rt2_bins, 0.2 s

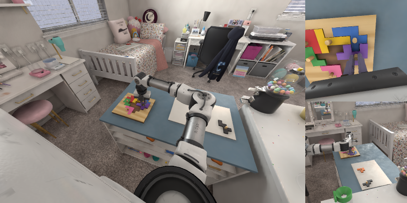R 691 326 46, 1 -1 -100, 24 -97 1, 12. Base. Camera 243 35 601, 64 31 -70, 43 -90 0

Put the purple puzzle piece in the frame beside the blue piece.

0 128 128 124 128 128 128 254 128 128 128
